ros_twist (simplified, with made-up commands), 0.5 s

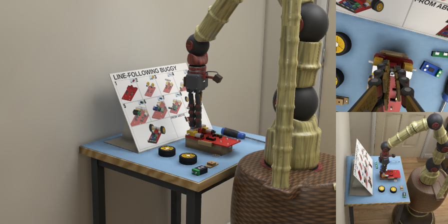R 440 -73 94, -1 0 -100, 23 -97 0, 8. Camera -536 1262 534, 62 -75 -24, -77 -64 1

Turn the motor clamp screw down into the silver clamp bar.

twist: {linear: {x: -0.004, y: -0.012, z: 0.000}, angular: {x: -0.01, y: 0.00, z: -2.25}}
gripper: {position: 0.007}
